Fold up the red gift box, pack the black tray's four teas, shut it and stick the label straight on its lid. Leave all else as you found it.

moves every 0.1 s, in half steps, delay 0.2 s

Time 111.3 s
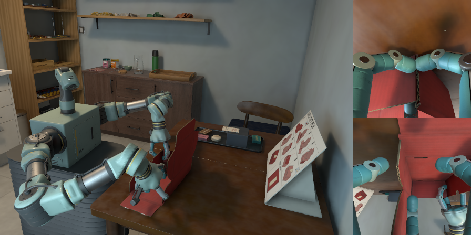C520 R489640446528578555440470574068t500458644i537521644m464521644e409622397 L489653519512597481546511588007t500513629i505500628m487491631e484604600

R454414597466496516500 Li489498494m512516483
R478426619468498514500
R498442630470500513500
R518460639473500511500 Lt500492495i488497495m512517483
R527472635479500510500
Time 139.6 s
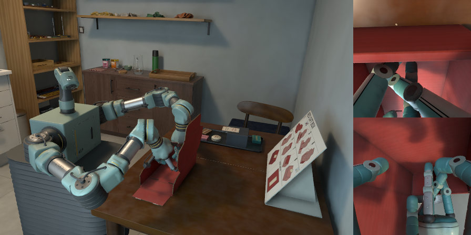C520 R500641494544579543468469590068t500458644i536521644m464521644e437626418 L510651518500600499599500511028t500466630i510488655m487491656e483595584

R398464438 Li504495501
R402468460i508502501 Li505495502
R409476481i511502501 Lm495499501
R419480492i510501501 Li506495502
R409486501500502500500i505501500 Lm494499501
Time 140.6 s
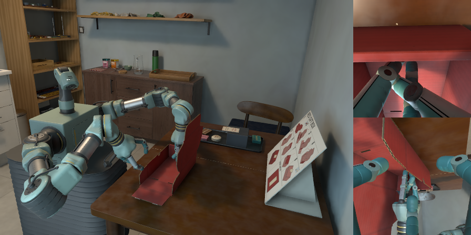C520 R467634482544578544467469589069t500458644i538521644m464521644e413617399 L510651518500600500599500511027t500466630i509488655m487492655e483595583

R539536536500518502500e554516531 Li510493502m491498500
R560522518e546520529
R576510503e537526524 Li511493502m491498500
R585504502e537526526 Lm491499499
R585500520 Lm494500499
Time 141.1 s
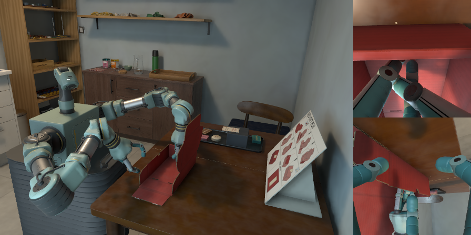C520 R464641489548578539477468592068t500458644i537521644m464521644e418618402 L510651518500600499599500510028t500466630i511489655m486492655e483595583

R577500546 Li512493501m494499500
R559498569 Li512493501m498499501
R537498583t500500501 Li513492501m502500501
R515498585 Li513492501m503500502
R495500578 Li513492501m503500501
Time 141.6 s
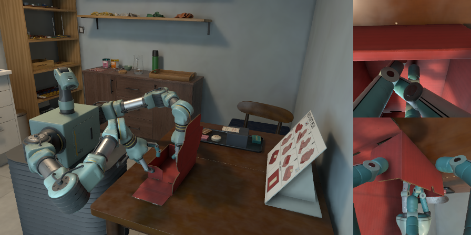C520 R479642493548579539478468592069t500457644i537521644m464521644e428620410 L510651518500600500599500511031t500466630i510489655m480492654e483595583

R494498548 Li513492500m503500501
R500498510t500502500 Lm503500500
R504496467 Li513492500
R503496437t500503499e460520458 Li511494500m503499500
R491496414e439522438 Li509494501m503500500
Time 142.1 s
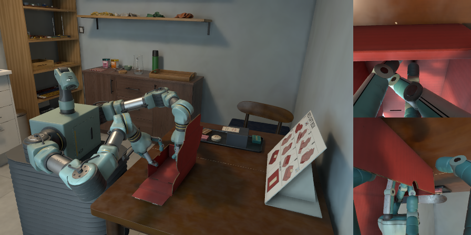C520 R480641505549579538478469592069t500456645i537521644m464521644e437617418 L510651518500600499599500510032t500466630i513487655m482492655e483595583

R477498400e423522430 Lm503500500
R465498388e405524421 Lm502500500
R457498380t500499500 Li505497502
R463498403 Li504497502
R475498439 Li503498502
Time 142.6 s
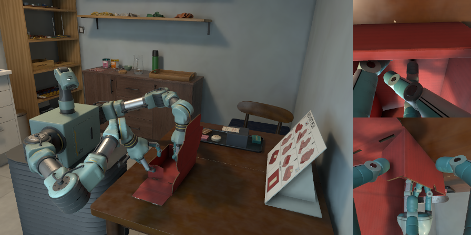C520 R478641489549578539478468592067t500459644i537521644m464521644e425621407 L510651517500600497599500511035t500466630i519484654m485492656e484595584

Li503498502m502499500
R499500494498500500500 Li502498502
Lm502498500
Li503498502m502497500
Li503499502
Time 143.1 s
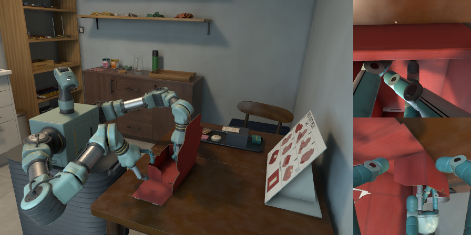C520 R473641477549578539478468592068t500459644i537521644m464521644e413623399 L510651518500600498599500511034t500466630i516485655m483493656e484595584

Lm503497500
Li503499501m504497500
R505500503 Li503500501m504498499
Li503500501m503498499
Li502500501m503498499
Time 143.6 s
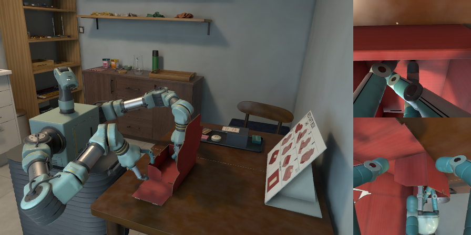C520 R473641477549579538478469592068t500459644i537521644m464521644e413623399 L510651518500600500599500511032t500466630i514486656m483492656e483595583

Li504499501m503499499
Li500501500m503499499
Li499502500
Li499502499m502500499
R501502494496498503500t500504496i494497493m505497493 Li503499500m503501499
R501508469490492512500t500508492i490495488m509494488 Li500501500m501501500
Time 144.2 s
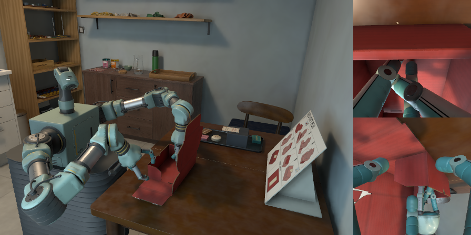C520 R474641477549579538478469592068t500459644i537521644m464521644e413623399 L509651518500600500599500511030t500466630i513487656m486491655e483595583

R501516445482488523500t500510491i494497496m505497496 Li504499501m498501501
R502520431479492532500t500509497i493496499m507496499 Lm497501501
R505520432480502536500t500498501i498499497m502499497 Li505499501
R509514446484516535500t500497499i499499495 Li504499500m496501501
R511510458489528532500t500498497i501500496 Lm495501501
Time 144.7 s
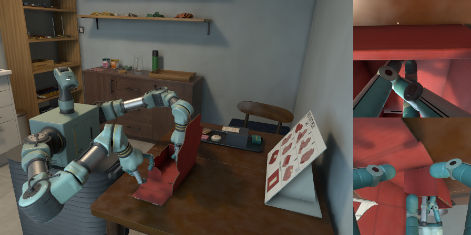C520 R473644468537587533477474594047t500469636i528516638m472516638e412621399 L509651518499600501599500511028t500466630i512488656m489492654e483594583

R511508470493536530500t500503495i501500499 Li505498501m494501501
R512506474495540529500t500503497 L503530506i505498500m492501502
R512504478495540527500 Lm491501502
R514504477495542527500 Li506498500
R512504478494542525500 Li506497500m489500502
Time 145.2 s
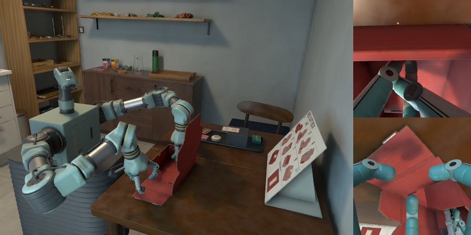C520 R475646460523595522501477597046t500469633i527515633m473515632e414614400 L509651518500600500599500511027t500466630i512488656m489492655e483595583

R512506478497542527500 Li507497500
R512506476497540527500 Li507497500m488500501
R513504480496536525500 Li508497500
R509502484497526517500 Li510496500m487500501
R505500493 Li511496500m495500500
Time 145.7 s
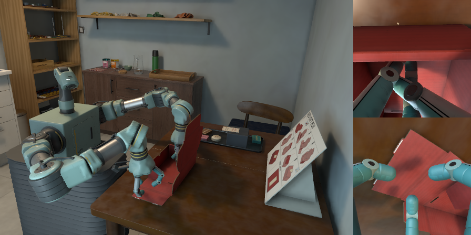C520 R476648456512598516529482594046t500469633i527515633m473515632e418607403 L509651518500600499599500511027t500466630i512488655m489492655e483595584

Li510496499m501498500
Lm499496500
hold
Lm496495500
Li504498502m496495500
